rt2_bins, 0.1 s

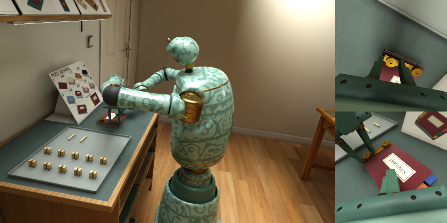R 487 -130 38, 48 68 -56, 82 -57 0, 0. L 479 -23 44, 0 -1 -100, 99 12 -1, 37. Base. Camera 159 1246 632, 3 -93 -37, -99 -7 11

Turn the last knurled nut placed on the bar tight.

0 128 128 128 128 128 128 254 128 128 128 128 128 128 170 128 128 128
